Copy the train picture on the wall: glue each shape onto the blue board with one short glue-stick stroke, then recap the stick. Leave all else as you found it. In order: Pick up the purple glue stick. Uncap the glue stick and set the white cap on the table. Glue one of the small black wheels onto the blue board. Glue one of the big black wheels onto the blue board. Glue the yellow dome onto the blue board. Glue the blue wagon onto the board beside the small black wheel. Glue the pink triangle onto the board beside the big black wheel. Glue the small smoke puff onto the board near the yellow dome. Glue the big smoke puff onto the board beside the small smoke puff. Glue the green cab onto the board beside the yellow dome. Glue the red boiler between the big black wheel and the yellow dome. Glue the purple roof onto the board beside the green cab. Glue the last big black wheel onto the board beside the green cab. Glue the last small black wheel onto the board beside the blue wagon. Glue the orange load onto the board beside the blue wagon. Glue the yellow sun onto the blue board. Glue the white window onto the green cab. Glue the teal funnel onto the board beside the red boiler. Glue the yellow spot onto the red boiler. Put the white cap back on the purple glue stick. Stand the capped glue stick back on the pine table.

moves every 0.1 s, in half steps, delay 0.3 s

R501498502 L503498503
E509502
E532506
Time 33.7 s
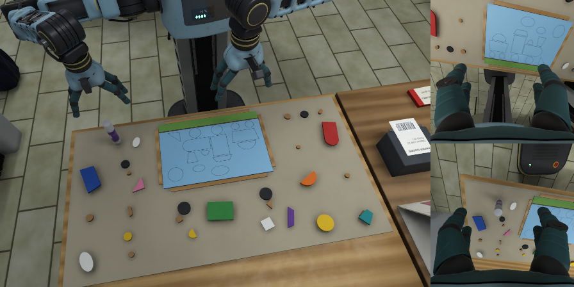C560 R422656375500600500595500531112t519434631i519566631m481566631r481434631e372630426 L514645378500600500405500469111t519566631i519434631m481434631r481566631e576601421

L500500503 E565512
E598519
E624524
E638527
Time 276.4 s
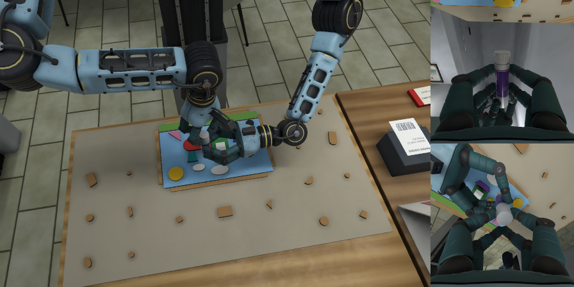C560 R487655349491600501434494425016t518486627i519518630m481504630r481496629e418587343 L492668346401503484516501401015t519515630i519484630m481484630r481516630e572620411

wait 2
R498500502
R498494502
R498492502
R498490502
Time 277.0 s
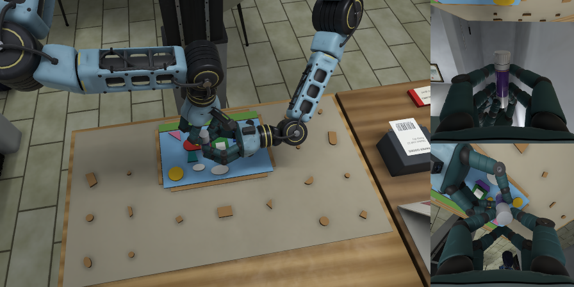C560 R487654349490600501434494425016t518486627i519518630m481504630r481496629e418586343 L491667346401502484516501401015t519516630i519484630m481484630r481516630e572620411

hold
hold
hold
hold
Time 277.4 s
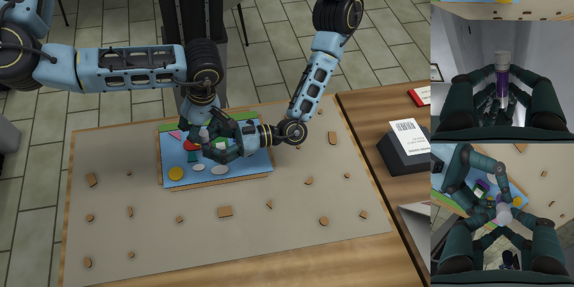C560 R487653349490599501434494425016t518486627i519518630m481504630r481496629e418586343 L491666346401502484516500401015t519516630i519484630m481484630r481516630e572620411

hold
Rt501532480i500450457m500456452r500543454 Lt500478489i500534480m500533480r500466480
Rt501528485i500454466m500460462r500539463 Lt501500500i500499500m500499500r500499500
Rt501523489i500460474m500465470r500535471 Lt500502500i500498500m500498500r500502500
Rt500519492i500466481m500470477r500530478 Lt500504500i500496500m500496500r500504500
Rt500518493i500469484m500472480r500527481 Lt500506500i500495500m500495500r500506500
Rt500517493i500471486m500474482r500525483 Lt500507501i500494500m500494501r500507500
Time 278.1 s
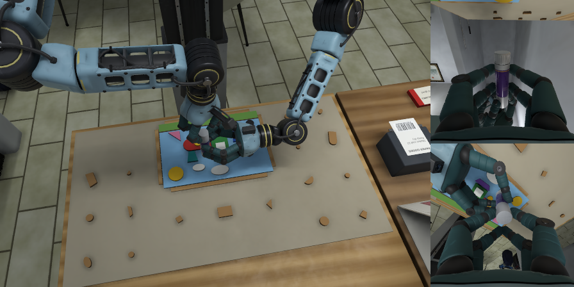C560 R487653349489599502434494425016t519486628i519518630m481504630r481496629e418586343 L491666346401502484516500401017t519516630i519483631m481483630r481517631e572620411

Rt500516494i500473488m500475484r500524485 Lt500505501r500505500
Rt500515494i500474488m500477485r500523486 Li500498500
Ri501475489m500477486r500522487 Li500499500
Rt499514494i501475489m500478486
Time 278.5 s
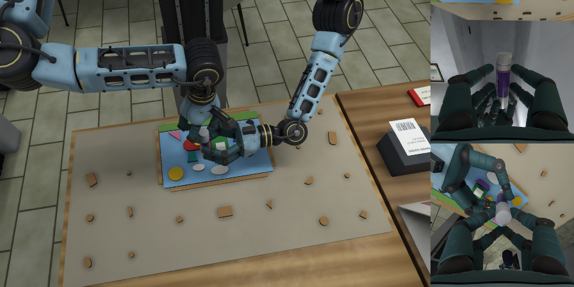C560 R487653349490599502434494425018t519485629i519518630m481505630r481495630e418586342 L491667347401502484516500401029t519523630i519477631m481478630r481523631e572620411

Ri501476489r500521487 L512498504t500512500i500488500m500488500r500512500
L527498506t500523500i500477500m500477500r500523500
R487502506t500514495i501476490m500479487 L555496513m500478500
R467508515i501476490r500521488 L582494519
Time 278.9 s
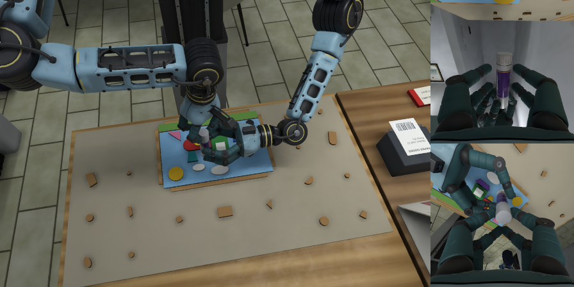C560 R487653349490599501434494425018t519485629i519519631m481505630r481495630e418586342 L491667347401502484516500401033t519525631i519475631m481475631r481525631e572620411

R435516526i501477490 L605488527
R405524535i501477490r500520488 L616482535
R384530542500500502500 L617478541
R375534546e394486543 L615476543
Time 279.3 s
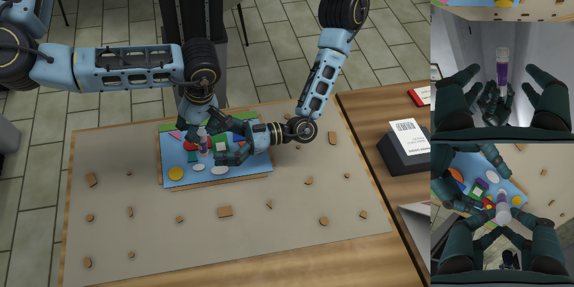C560 R485653350490599501434494425018t518485629i519519631m481505630r481495630e416586343 L500666348401502484516500401075t519547631i519455631m481455632r481546631e577618413

R371536548 L613474543
R364536549500500502500 L617474541
R362534548 L607476540
R361532546499498504500 L588482533
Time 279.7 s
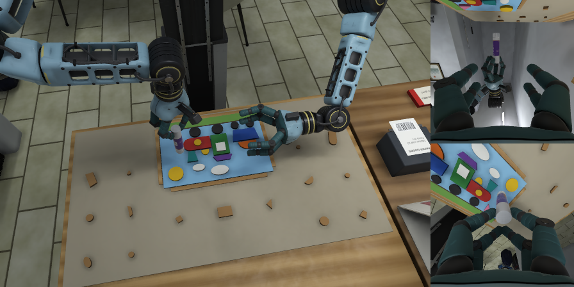C560 R467658357490599501434494425018t518485629i519519631m481505630r481495630e399585349 L521663355401503484516500401079t519548631i519453631m481452631r481548631e588612420

R364530541i501477490 L559486524
R371528534i501477490
R385530534i501477490
R404536541500500502500i501477491 L502500500
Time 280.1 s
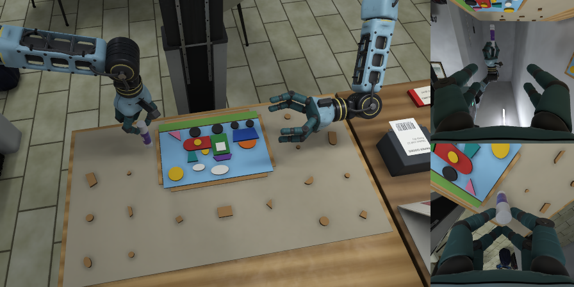C560 R443665365489599500434493425018t518485629i519519631m481505630r481495630e378580363 L540659361401502484516500401079t519548631i519452631m481452631r481548631e596604425

R433536540i501477491 L500500500
R463530528i501477491
R486520514i501477490
Ri501476490m500480488
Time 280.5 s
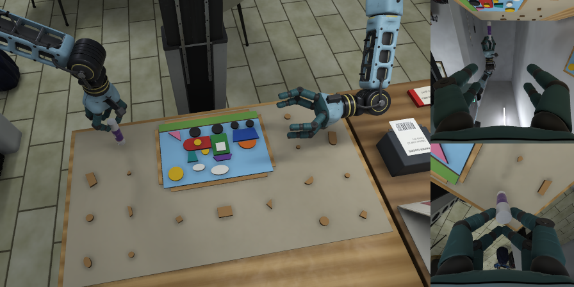C560 R422670371488599500435492425018t518485629i519519631m481505630r481495630e366572379 L543658363401502484516500401079t519548631i519452631m481452631r481548631e597603425

Rt500513494i502476490
R500500500i502477490
Ri502477490
Ri502477490
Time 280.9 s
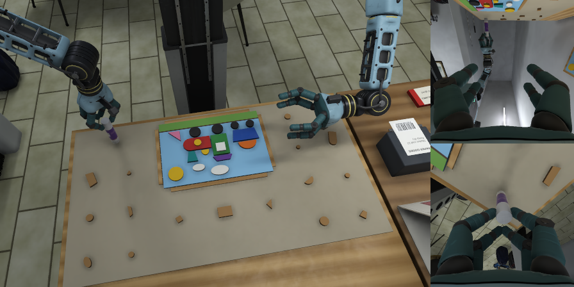C560 R417675374488599500435492425018t518485629i519519631m481505630r481495630e365572382 L544658362401502484516500401079t519548631i519452631m481452631r481548631e596603425

Ri502476490
Ri502477490
Ri502477490
Ri502477490
Ri502477490
Ri502477490
Ri502477490
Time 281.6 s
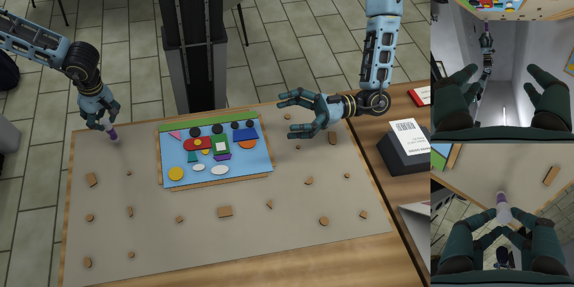C560 R417675374487599500435492425018t518485629i519519631m481505630r481495630e365572381 L543658362401502484516500401079t519548631i519452631m481452631r481548631e596603425

Ri502477490
Ri502477490
Ri502477490 L497500504
Ri502477490
Ri502477490
R500500502i502477490 L500498502
R500506502498500498500i502477490
R501512504i502477490
R499514504i502477490
R502510502500500498500i502477490
R500506502i502477490
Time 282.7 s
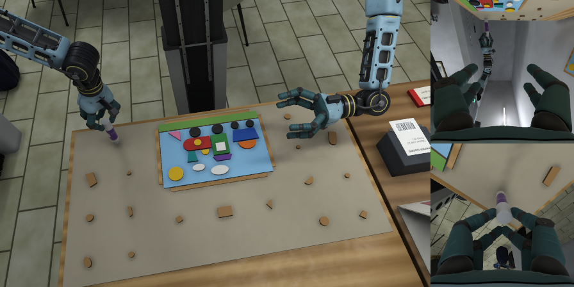C560 R417675374488599500435492425018t518485629i519519631m481505630r481495630e365572381 L543658363401502484516500401079t519548631i519452631m481452631r481548631e596603425

R500504502i502477490
Ri502477491
Rt500510496i502482494m500484492r500516492
Rt500503499i501494499m500494498r500505498 L500500502
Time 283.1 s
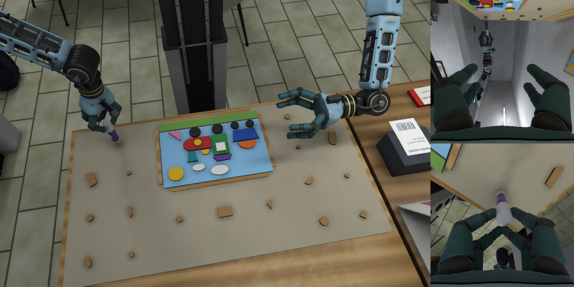C560 R417677374489599500435493425018t518485629i519519631m481505630r481495630e366573381 L543658363401502484516500401079t519548631i519452631m481452631r481548631e596603425

Rt500499500i500501500m500501500r500499500
Rt500497500i500503500m500503500r500497500
Rt500495500i500505499m500505499r500495499
Rt500485501i500512499m500520500r500481500
Rt500487502i500509500r500481501
R500500502t500494502i500503500
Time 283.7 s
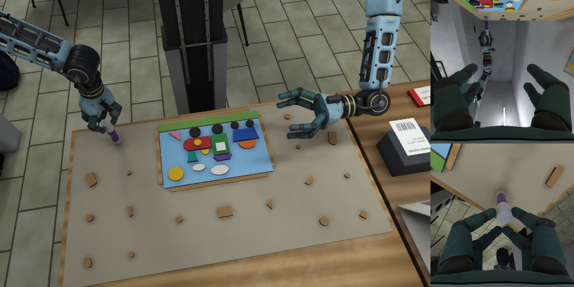C560 R417678374489599500435493425023t518483629i519522632m481508631r481492630e366573381 L543658363401502484516500401079t519548631i519452631m481452631r481548631e596603425

Rm500508500
Rt501501500r500496500
hold
R498498502
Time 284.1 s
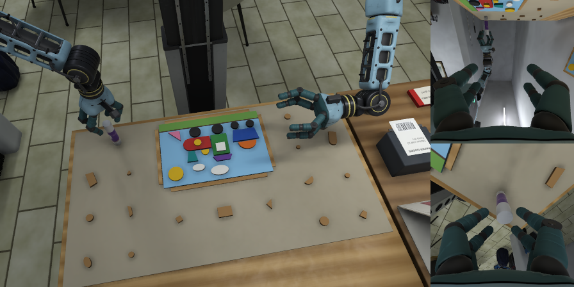C560 R417678374489599500435493425043t518471631i519530631m481525631r481475631e366573381 L543658363401502484516500401079t519548631i519452631m481452631r481548631e596603425

R498494500
R498486500
R500476500t500494500i500506500m500507500r500494500
R500458498t500482500i500517500m500518500r500482500
R501444492t500481500i500519500m500520500r500481500
